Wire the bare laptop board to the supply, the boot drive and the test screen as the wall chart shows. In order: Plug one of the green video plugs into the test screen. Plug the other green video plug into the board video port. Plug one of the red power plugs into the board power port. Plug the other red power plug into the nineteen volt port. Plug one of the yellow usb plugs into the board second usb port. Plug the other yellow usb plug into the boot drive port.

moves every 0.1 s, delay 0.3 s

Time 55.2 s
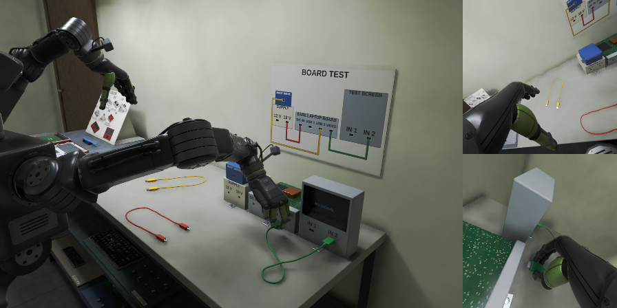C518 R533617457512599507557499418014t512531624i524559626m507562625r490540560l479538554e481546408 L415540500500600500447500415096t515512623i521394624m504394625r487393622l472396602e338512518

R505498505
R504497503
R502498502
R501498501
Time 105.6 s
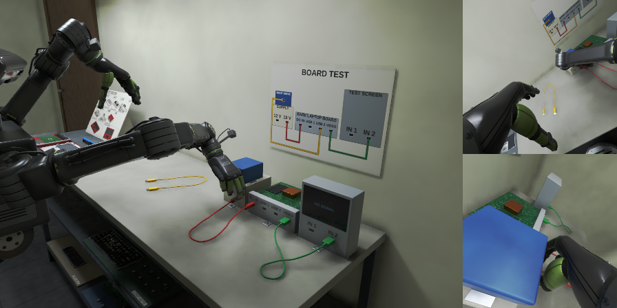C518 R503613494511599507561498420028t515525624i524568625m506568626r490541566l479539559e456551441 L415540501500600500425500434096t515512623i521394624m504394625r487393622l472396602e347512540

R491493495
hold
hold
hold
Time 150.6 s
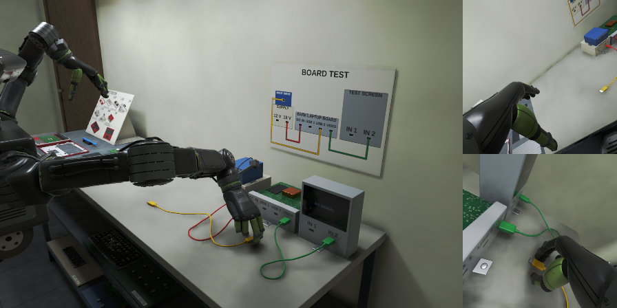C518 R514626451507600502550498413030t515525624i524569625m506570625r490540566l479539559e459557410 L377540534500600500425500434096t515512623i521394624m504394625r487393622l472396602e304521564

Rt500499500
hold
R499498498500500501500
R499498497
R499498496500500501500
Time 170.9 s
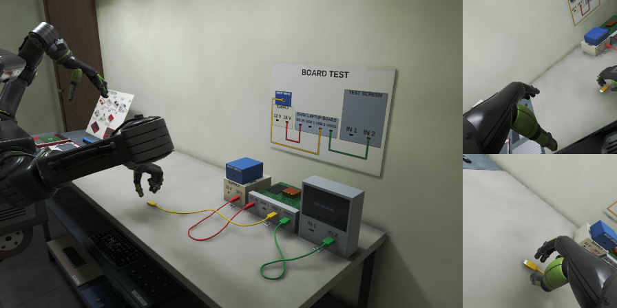C518 R431614502490599508565500576030t515524625i524569626m506569625r490540566l479539559e457546416 L377540534500600500425500434096t515512623i521394624m504394625r487393622l472396602e304521564

R503508504498500498500
R505514506497501497500
R505517506497501496500
R503517504498501497500
R502515502
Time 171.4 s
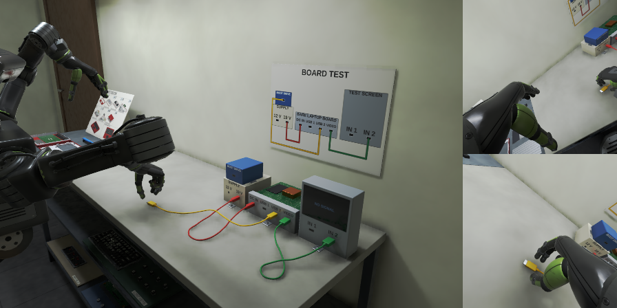C518 R432617503492600506565500576030t515524625i524569626m506569625r490540566l479539559e457546418 L377540534500600500425500434096t515512623i521394624m504394625r487393622l472396602e304521564

R500511500500500499500
R499507499
R499504499
hold
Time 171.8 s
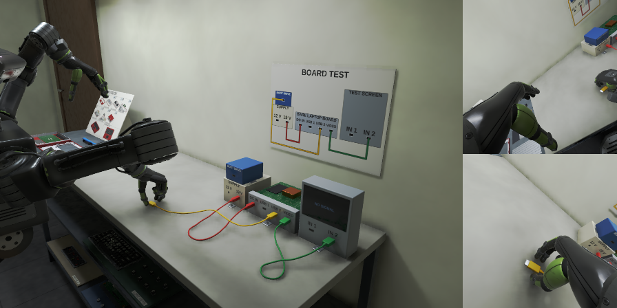C518 R434624505496600503566500575030t515524625i524569626m506569625r490540566l479539559e458549424 L377540534500600500425500434096t515512623i521394624m504394625r487393622l472396602e304521564

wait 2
Rt500506500i500494500m500496501
R499500499501500499500
Rt500507500i500494500m500495500
R498501498t500506500i500494500m500494500
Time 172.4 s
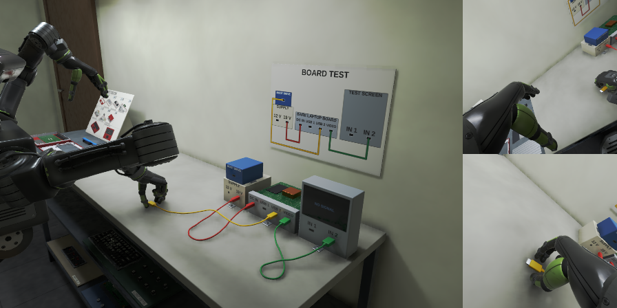C518 R434626505496600503566500575030t515524625i524569626m506569625r490540566l479539559e458551425 L377540534500600500425500434096t515512623i521394624m504394625r487393622l472396602e304521564

Ri500494500m500494500
Rt500506500i500494500m500495500
Rt501502499i500498499m500494499
Rt501511497i499494498m500495498r500500499
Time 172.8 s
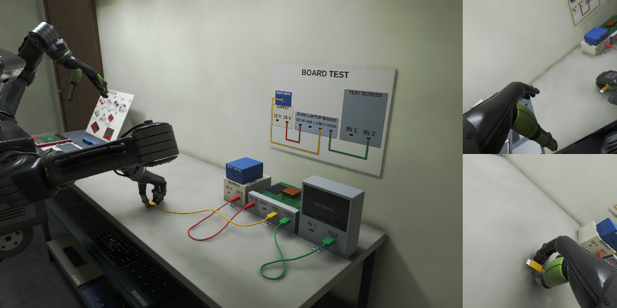C518 R433626505497600504566499576016t514530625i524561626m506563626r490540566l479539559e458551425 L377540534500600500425500434096t515512623i521394624m504394625r487393622l472396602e304521564

Rt504529488i497486494m500488494r500500497l500500498
Rt506544477i496479490m499482489l501500497
Rt507546473i495477489m499480488r500500497
Rm498479488r500500497l501501498
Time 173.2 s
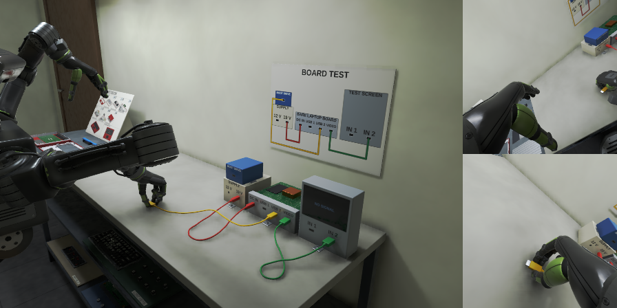C518 R433626505497600504566499576013t515531625i524559626m506559626r491540566l479539559e458551425 L377540534500600500425500434096t515512623i521394624m504394625r487393622l472396602e304521564

Rt508545474i491480491l501499498
hold
Rt508543475i495479490m498481490
Ri499476488
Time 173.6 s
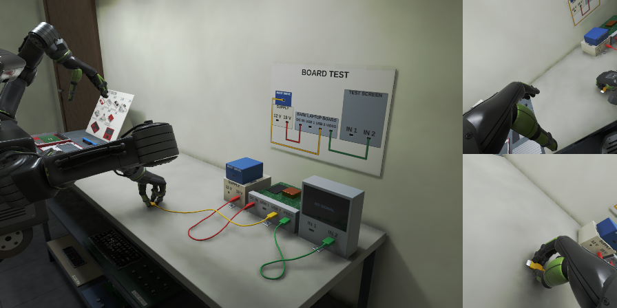C518 R433626505497600504566499575009t513534624i526556625m506560625r491540562l479540556e458551425 L377540534500600500425500434096t515512623i521394624m504394625r487393622l472396602e304521564

hold
Ri494479490m494480489
hold
hold
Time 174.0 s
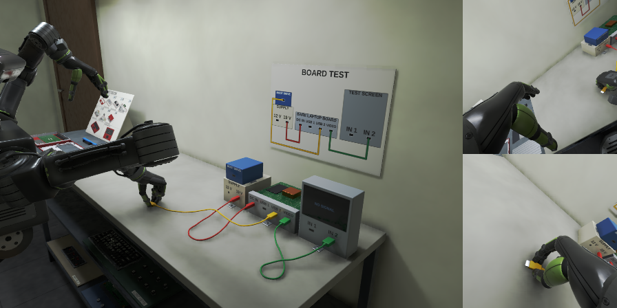C518 R433626505497600504566499575010t514534624i526557625m511560625r491540561l480538555e458551425 L377540534500600500425500434096t515512623i521394624m504394625r487393622l472396602e304521564

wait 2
Ri501504500m496500500l500499500
Ri501507499
Ri502508500m497497500
R501502499500500500500t506530482i499496498m498487497
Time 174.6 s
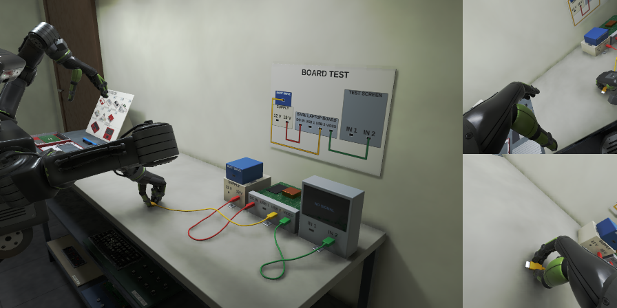C518 R433626505497600504566499575010t512534624i526557625m510561625r491540561l480538555e458551425 L377540534500600500425500434096t515512623i521394624m504394625r487393622l472396602e304521564

R501503500t503522486i498490498m499483495
Rt502519489m499483495
hold
hold
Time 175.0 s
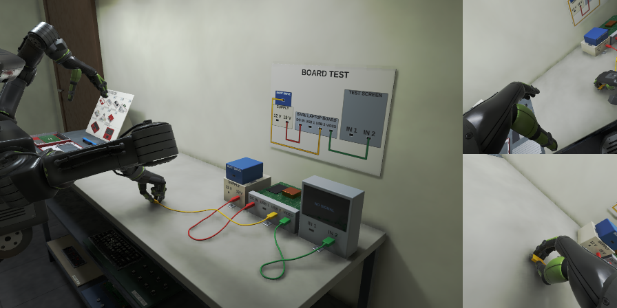C518 R433625505498600505565498576009t517551618i530575627m508575629r491540561l479538555e458551424 L377540534500600500425500434096t515512623i521394624m504394625r487393622l472396602e304521564

hold
Rt501511494i499495499m499492498
Rt500501500i500501500m500500501
Rt500498500i500503500m500502500
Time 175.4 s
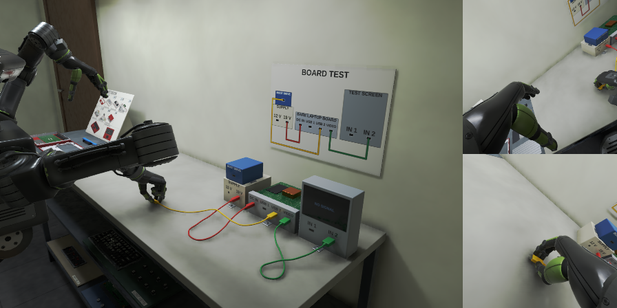C518 R433625505498600505566497575010t516549619i529574626m509574628r491540561l479538555e458551425 L377540534500600500425500434096t515512623i521394624m504394625r487393622l472396602e304521564

Rt500497500i501505500m500505500
Rt499486501i499506499m500507499r500500501l500500501
Rt499479503i496500499m499505499r500500502l500501503
Rt499479504i495494500m498503499
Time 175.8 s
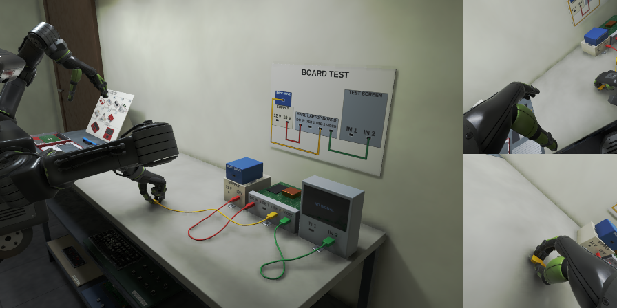C518 R433625505498600505566497575013t516546620i529575626m508574628r491540561l479538555e458551425 L377540534500600500425500434096t515512623i521394624m504394625r487393622l472396602e304521564

Rt499488503i496492500m498501499r500500502l500501503
R500500499m498500500r499500502
R500497499t500498501m499496500r499500503l500501502e499496499
R500497499m500496500e498495500
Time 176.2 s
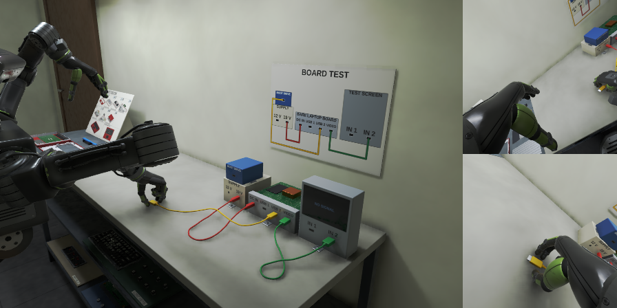C518 R433626505498600505565498576034t515527623i526577626m507577626r491540563l479538557e458551425 L377540534500600500425500434096t515512623i521394624m504394625r487393622l472396602e304521564

Rm501495500
R499498499
hold
hold
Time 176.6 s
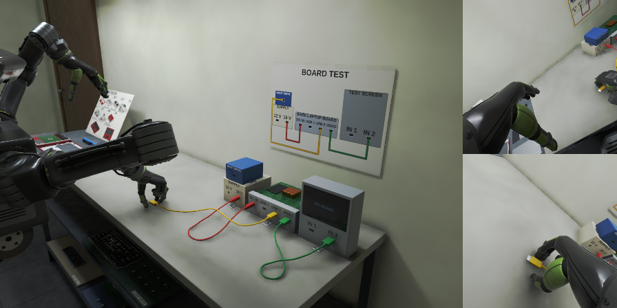C518 R433625505497600504566498575035t515522624i524572626m506574625r490540566l479539560e458550425 L377540534500600500425500434096t515512623i521394624m504394625r487393622l472396602e304521564

R500499502
R501499504500499500500
R502499504501498500500
R501499504501498500500
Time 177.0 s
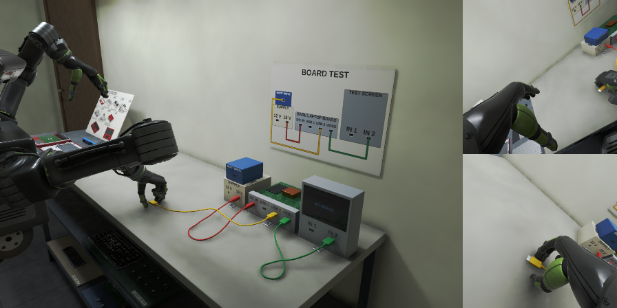C518 R433625505497600504566498576034t515522625i524572626m506571625r490540566l479539560e458550424 L377540534500600500425500434096t515512623i521394624m504394625r487393622l472396602e304521564

R501500502
hold
hold
hold
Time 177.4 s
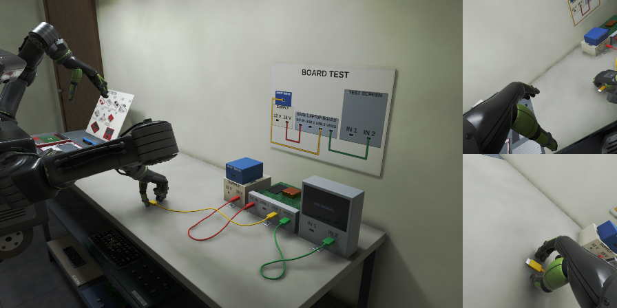C518 R434625507497600505564498577034t515522625i524572626m507571625r490540566l479539560e458550425 L377540534500600500425500434096t515512623i521394624m504394625r487393622l472396602e304521564

R499499499t500505500i500494500m500495500
R498500499
Rt500505500i500494500m500495500
R498500499t500505500i500494500m500495500
R499500499t500505500i500494500m500495500
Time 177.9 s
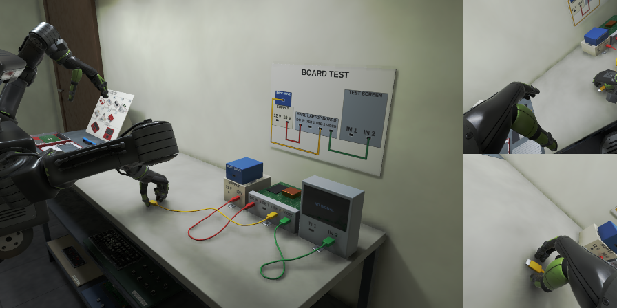C518 R434625507497600505564498577030t515524625i524569626m507569625r490540566l479539560e458550425 L377540534500600500425500434096t515512623i521394624m504394625r487393622l472396602e304521564

Rt500505500i500494500m500495500
R500500499500501499500t500505500i500493500m500495500
Rt500506500i500493500m500495500
Rt500503499i499497499m500499499
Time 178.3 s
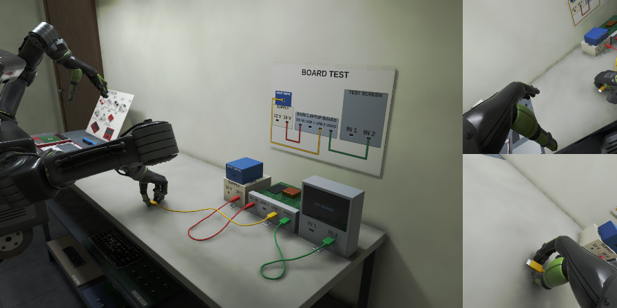C518 R434626507497600505564498577018t515529625i524561626m506563625r490540566l479539560e458550425 L377540534500600500425500434096t515512623i521394624m504394625r487393622l472396602e304521564

Rt501517494i498492496m499494496r500501499l500500499
Rt503531487i496486493m499487493r500500497l500500497
Rt505540480i496480491m499482491l501500497
Rt505538481r500500498l502499496
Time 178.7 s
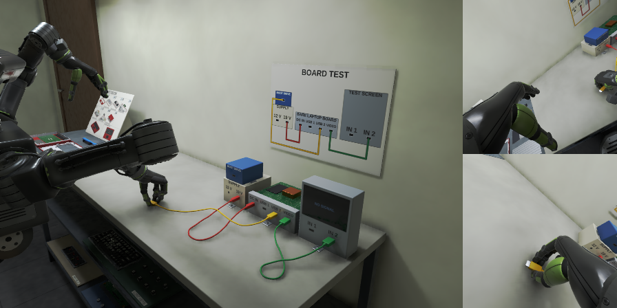C518 R434625507498600505564497577014t515530625i524558626m507560626r490540566l479539560e458550425 L377540534500600500425500434096t515512623i521394624m504394625r487393622l472396602e304521564

hold
Rt506537481m495482490
Ri492484492m494481490
Rt508537482
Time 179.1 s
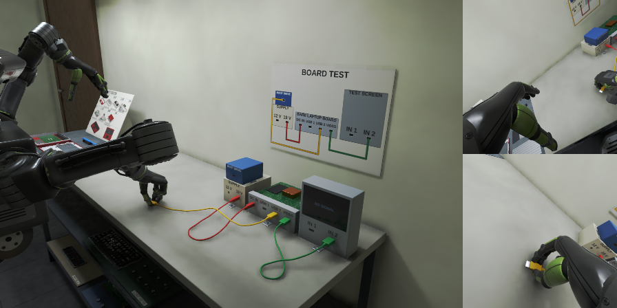C518 R434626507498600505564498576010t514533624i528556625m511560625r490540563l479539556e458550426 L377540534500600500425500434096t515512623i521394624m504394625r487393622l472396602e304521564

Rt509536482
hold
hold
hold
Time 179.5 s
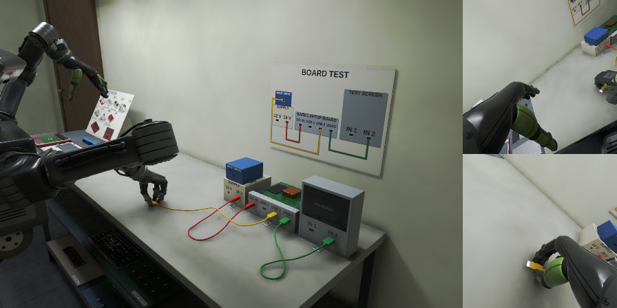C518 R434626507498600505564497576010t513533624i524558625m505560625r490540563l480539555e458550426 L377540534500600500425500434096t515512623i521394624m504394625r487393622l472396602e304521564

hold
R501490499
R503481497500501500500
R506477495500508500500
